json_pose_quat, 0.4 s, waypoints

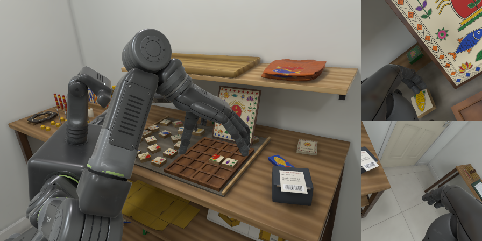R 490 -290 1174, 0 0 -100, 100 0 0, 96, tips 15 -12 123, 21 106 124, 4 106 125, -13 107 122, -28 104 102. L 490 460 870, 2 -1 -100, -55 -84 0, 54, tips 15 -12 124, 24 -81 126, 6 -81 126, -10 -41 65, -21 -39 59. Base. Camera 454 -778 1450, -4 91 -40, 100 1 -9
{"right": {"position": [0.490, -0.290, 1.174], "rotation": [0.000, -0.707, -0.707, 0.000], "gripper": 0.096, "thumb": [0.015, -0.012, 0.123], "index": [0.021, 0.106, 0.124], "middle": [0.004, 0.106, 0.125], "ring": [-0.013, 0.107, 0.122], "little": [-0.028, 0.104, 0.102]}, "left": {"position": [0.490, 0.460, 0.870], "rotation": [0.002, 0.958, -0.286, 0.009], "gripper": 0.054, "thumb": [0.015, -0.012, 0.124], "index": [0.024, -0.081, 0.126], "middle": [0.006, -0.081, 0.126], "ring": [-0.010, -0.041, 0.065], "little": [-0.021, -0.039, 0.059]}, "base": [0.000, 0.000, 0.000]}

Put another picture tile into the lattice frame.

{"right": {"position": [0.490, -0.291, 1.174], "rotation": [0.001, -0.707, -0.707, 0.000]}, "left": {"position": [0.483, 0.499, 0.851], "rotation": [0.000, 0.959, -0.285, 0.006], "ring": [-0.010, -0.040, 0.066]}}
